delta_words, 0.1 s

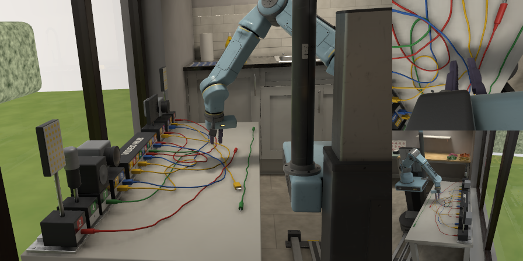R 39 396 1322, -4 97 26, 99 1 13, 18. Base. Camera 469, -2 26 97, 100 6 0

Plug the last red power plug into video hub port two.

R right 40 down 2 away 41 tipnear 2 cw 12 B500500500
